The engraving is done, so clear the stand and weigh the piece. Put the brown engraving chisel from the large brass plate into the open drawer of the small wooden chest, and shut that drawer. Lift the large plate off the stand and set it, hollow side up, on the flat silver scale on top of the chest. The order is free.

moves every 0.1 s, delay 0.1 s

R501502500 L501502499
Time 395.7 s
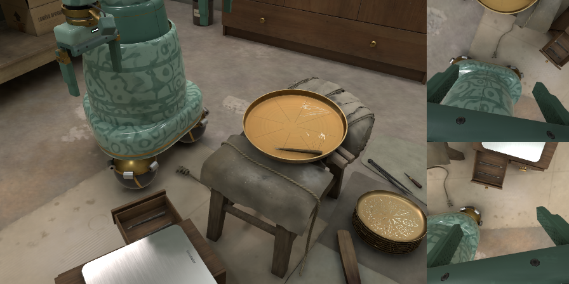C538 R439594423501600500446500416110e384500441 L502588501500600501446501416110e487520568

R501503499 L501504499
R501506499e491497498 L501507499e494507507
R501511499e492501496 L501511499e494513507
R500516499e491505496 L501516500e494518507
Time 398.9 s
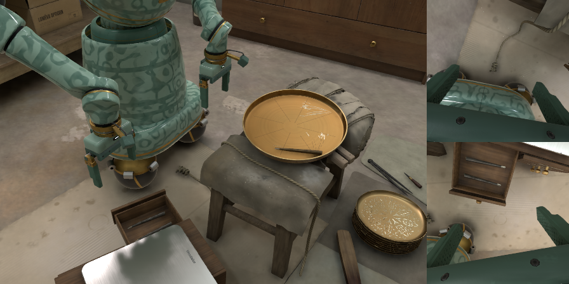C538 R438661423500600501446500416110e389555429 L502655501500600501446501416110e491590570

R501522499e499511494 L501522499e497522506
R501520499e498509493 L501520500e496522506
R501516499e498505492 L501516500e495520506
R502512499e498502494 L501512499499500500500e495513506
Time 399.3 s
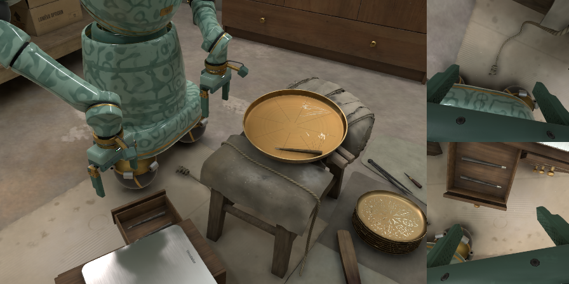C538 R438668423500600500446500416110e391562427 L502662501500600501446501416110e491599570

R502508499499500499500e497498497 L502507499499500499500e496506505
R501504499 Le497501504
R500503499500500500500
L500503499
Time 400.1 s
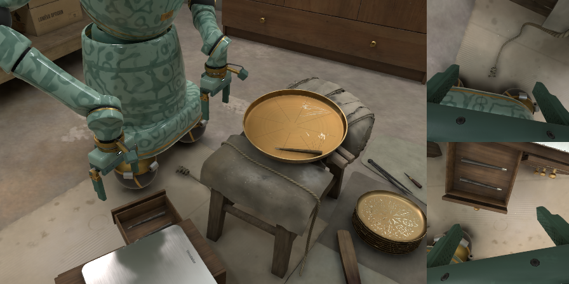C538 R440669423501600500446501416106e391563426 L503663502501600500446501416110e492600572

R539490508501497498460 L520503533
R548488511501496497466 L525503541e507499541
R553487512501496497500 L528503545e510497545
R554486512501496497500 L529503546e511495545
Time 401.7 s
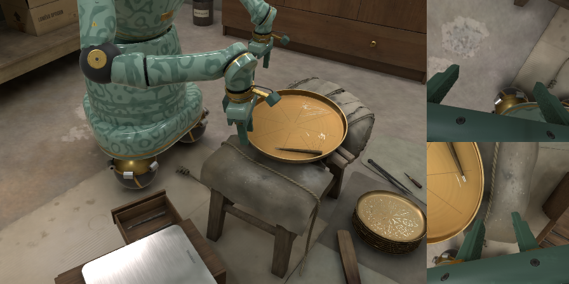C538 R527642441518598509471514405041e446589432 L544663567500600500446500416110e515583625

R553497512501497496500
R548510512501497497500
R537526510501497498500
R525536508
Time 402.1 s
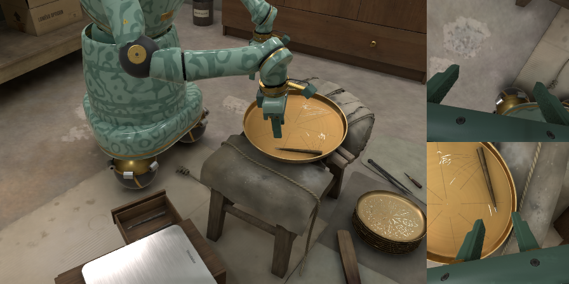C538 R547644446521597512476517404041e464588438 L544663567500600500447500416110e515583625

R514535505
R508528503
R504517500
hold
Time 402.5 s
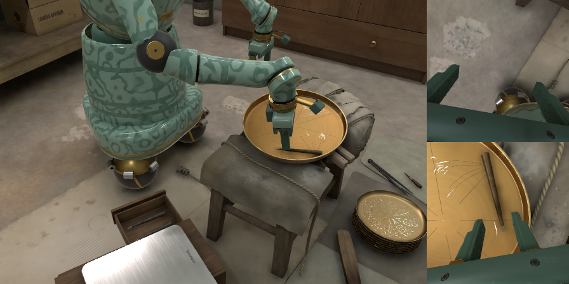C538 R551655448521597512476517404041e470588443 L544663567501600500447500415110e515583625

hold
hold
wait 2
R502504499
R502506499 L501503499
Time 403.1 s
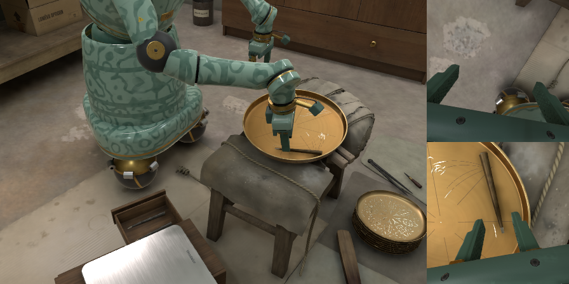C538 R551655448522597512476517404041e469588443 L544663567501600500447500415110e515583625

L501504499
R502504499
hold
hold
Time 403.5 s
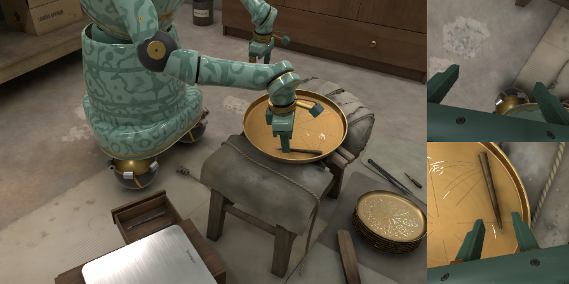C538 R551656448522597512476517404041e470588443 L545664567501600500447500415110e515583625

R502503500500500500490
R502505500
R503507499
R503508499
R503508499500501500500
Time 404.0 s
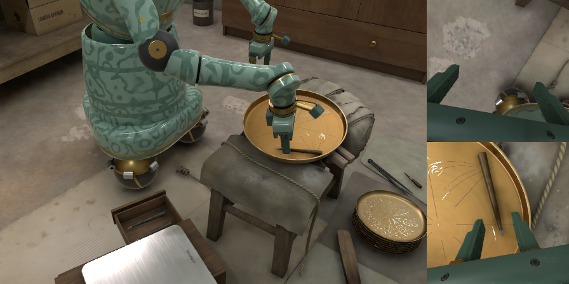C538 R551657448522597512476517404030e471588443 L545664567501600500447500415110e515583625

R503508499
R503508500
R503508500
R502508500
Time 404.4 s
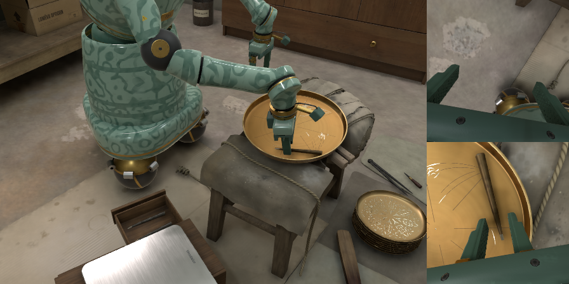C538 R552660448522597511475517405031e472588444 L545664567501600500447500415110e515583625

R503508500
R503508500
R503508500
R502507500
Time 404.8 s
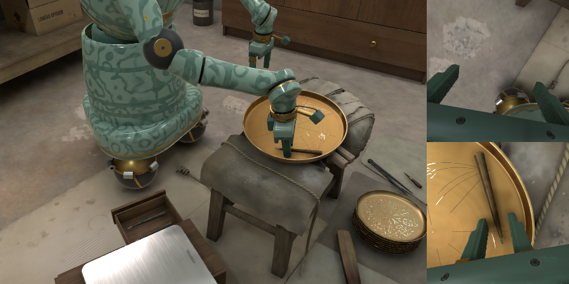C538 R552661448522597511475517405031e473588445 L545664567501600500447500415110e515583625

R501503499
hold
hold
hold
hold
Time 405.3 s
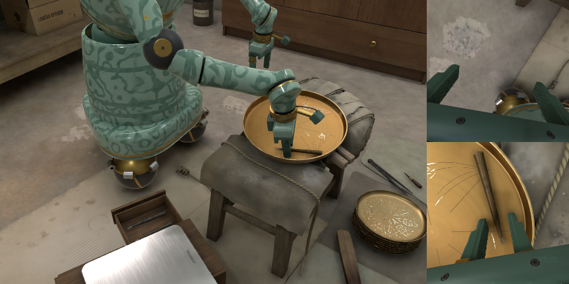C538 R552661448522597511475517405031e473588445 L545664567501600500447500415110e515583625

hold
R502503499500500500470
hold
hold
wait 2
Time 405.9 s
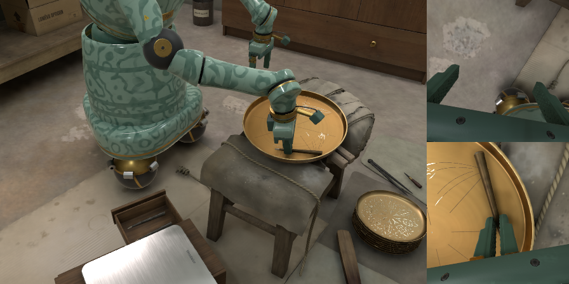C538 R552661448522597511475517405008e473588445 L545664567501600500447500415110e515583625

hold
R500491498
R497478496
R488467492500498500500
R479464489499496500500
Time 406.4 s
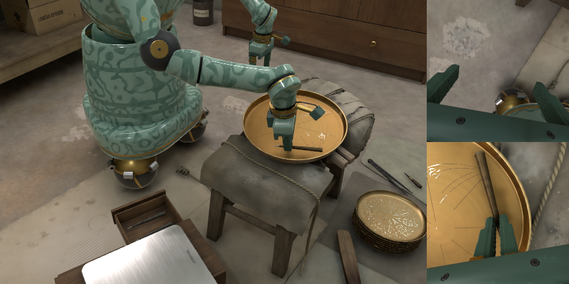C538 R551655447522597511475516404008e467589441 L545664567501600500447500415110e515583625

R465474485498492500500
R454489484497489501500
R448502483497488501500
R447507483496488501500
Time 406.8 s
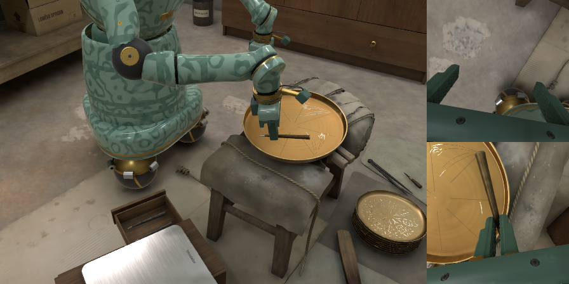C538 R535645441521597509487512402008e449589432 L545664567500600500447500415110e515583625

R446510483496488501500
R446512484496487501500
R447514484496487500500
R448516484496488500500
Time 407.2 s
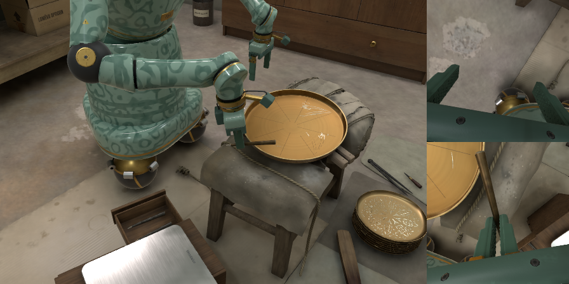C538 R512649435519598507505506400008e429585426 L545664567500600500447500415110e515583625

R449518484496489501500
R450521484496489501500
R451524484496489500500
R452526484496489500500
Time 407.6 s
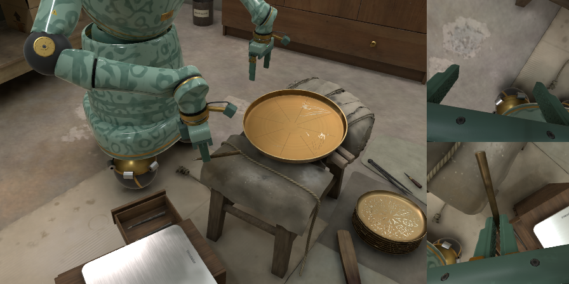C538 R490656429518598504521500402008e412577423 L545664567500600500447500415110e515583625

R453529485496489500500
R454531485497489500500
R455532486497490500500
R455533485496490501500
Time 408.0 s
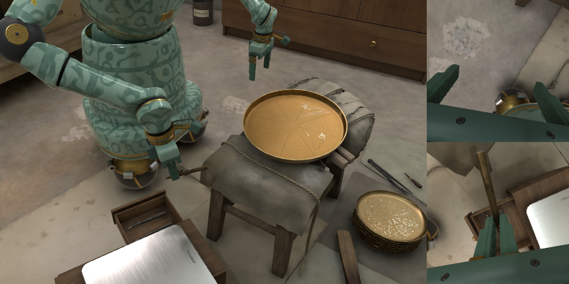C538 R470668423518598502537495407008e404571423 L545664567500600500447500415110e515583625

R457535487496491501500
R462537487496492500500
R472541491497494500500
R484542494499496500500
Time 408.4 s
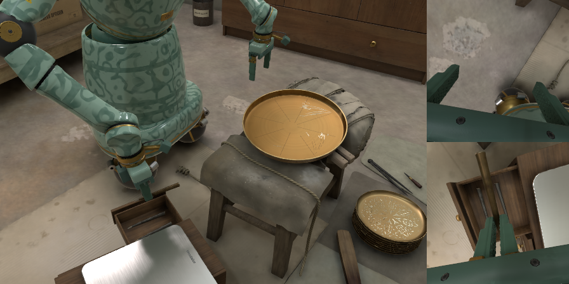C538 R453682418517599498548490413008e402573425 L545664567501600500447500415110e515583625

R493536497
R498526498
R500515499
hold
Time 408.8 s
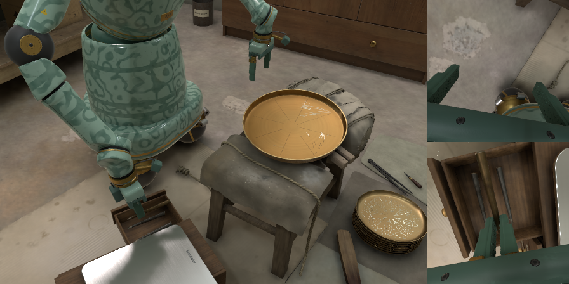C538 R450695418517599499550490414008e408580428 L545664567501600500447500415110e515583625

R500503499
hold
R500504499
R501511499
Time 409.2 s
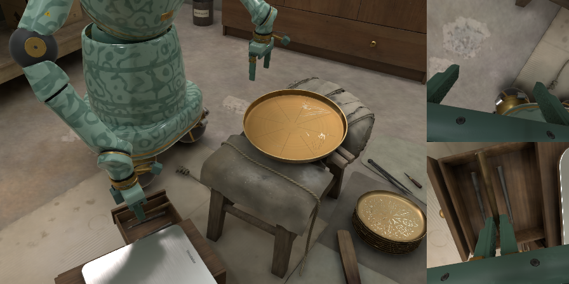C538 R450696418517599499550490414008e409580429 L545664567501600500447500415110e515583625

R501519499
R500525499
R500528499
R500526498499500500500
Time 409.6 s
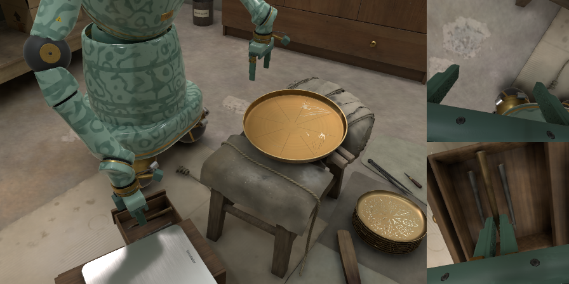C538 R451704418517599499550490414008e416585432 L545664567501600500447501415110e515583625

R499522497
R499516497
R500512497500500501510
R500508498500500501507
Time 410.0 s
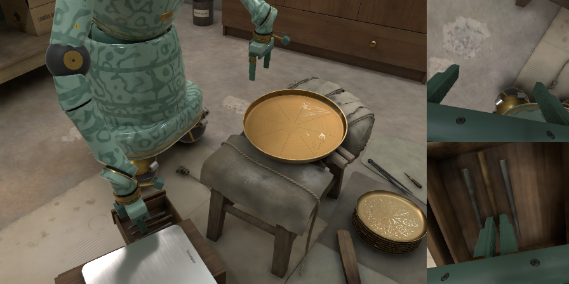C538 R451710418517599498550490414009e423589435 L545664567501600500447500415110e515583625

R499506498
hold
hold
hold
R499495499
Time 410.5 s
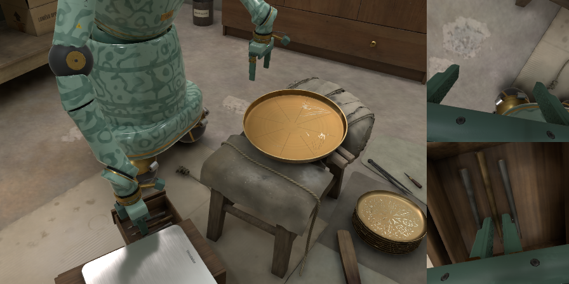C538 R451710418517599498550489414014e423589435 L545664567500600500447500415110e515583625

R498482501
R498466504
R498459509499500499500
R494468521495500499500
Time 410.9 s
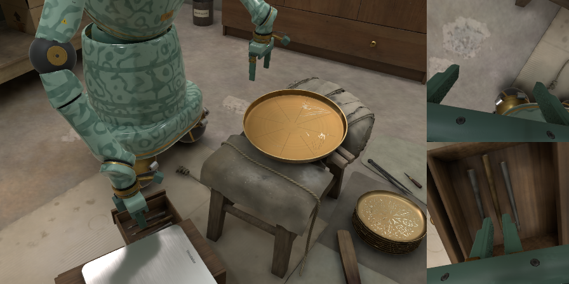C538 R450699419516599498550490414015e409580429 L545664567501600500447500416110e515583625

R488482536492501500500
R484493544490501500500
R483499544489501500500
R483503543489502500500
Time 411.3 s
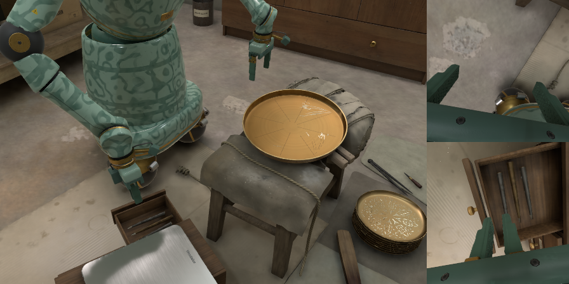C538 R445692435516598487550480416015e394581445 L545664567501600500447500415110e515583625

R484507540490502500500
R489517528492501500500
R495527516495500500500
R499532505
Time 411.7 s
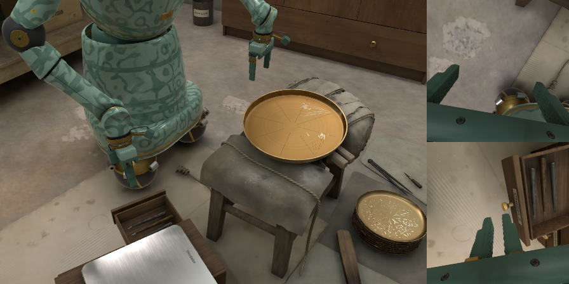C538 R439697449515596475549470418015e393586463 L545664567501600500447500415110e515583625

R500532500
R501528498
R502523498
R501513498
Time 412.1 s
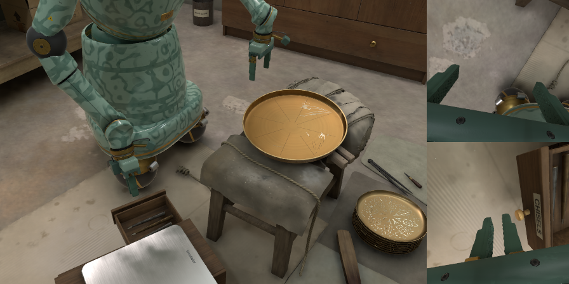C538 R439709449515595474549469418015e402592466 L545664567501600500447500415110e515583625

hold
R500502500
hold
hold
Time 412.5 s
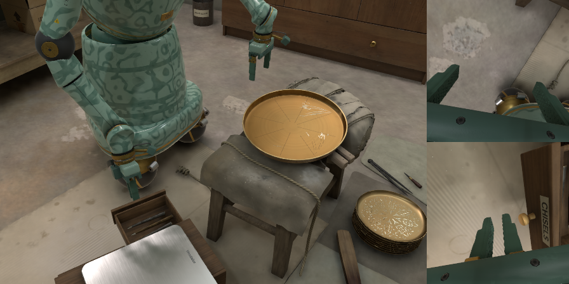C538 R440711449515595474549470418015e404593466 L545664567501600500447500415110e515583625

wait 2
R500501500
R499500500
hold
R500501500
hold
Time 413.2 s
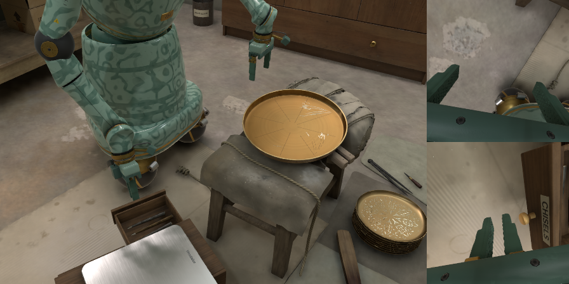C538 R439710449515595474549470418015e403593466 L545664567501600500447500415110e515583625

hold
R504501495
R508501490
R510501486
R511501484
R514501479
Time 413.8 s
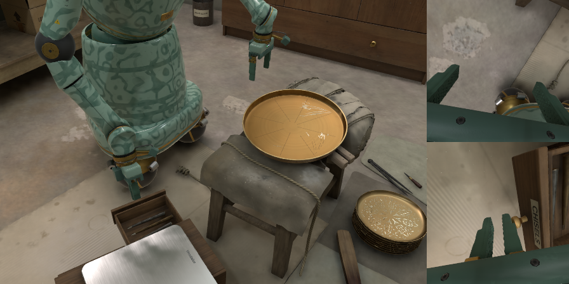C538 R442710445515595474549470418015e405593462 L545664567501600500447500415110e515583625

R518501472
R521502466
R523502463
R523501463
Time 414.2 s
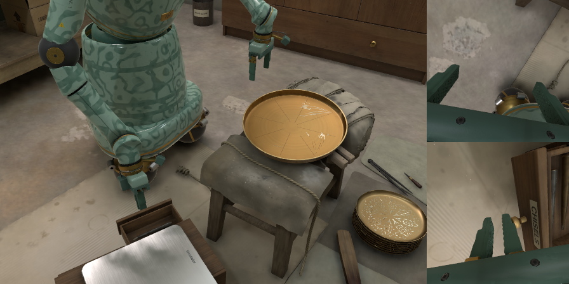C538 R449710433515595474549470418015e412594453 L545664567501600500447500415110e515583625

R520501467
R516502474
R511503483
R506502491
